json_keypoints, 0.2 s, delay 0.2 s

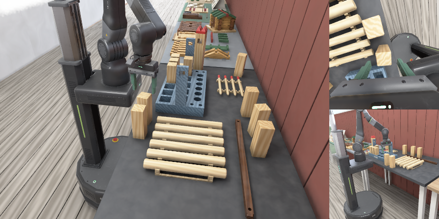R 278 -263 990, 0 0 -100, -98 20 0, 76. Base. Camera 487 -1086 1454, -12 82 -56, 99 15 1
{"arm": {"points": [278.7, -263.2, 1109.6, 325.1, -272.3, 989.4, 231.5, -253.0, 989.8]}, "base": [0.0, 0.0, 0.000]}

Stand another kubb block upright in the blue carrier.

{"arm": {"points": [279.4, -263.3, 1076.6, 326.7, -273.0, 956.8, 233.1, -253.7, 956.4]}, "base": [-0.2, -0.1, 0.000]}
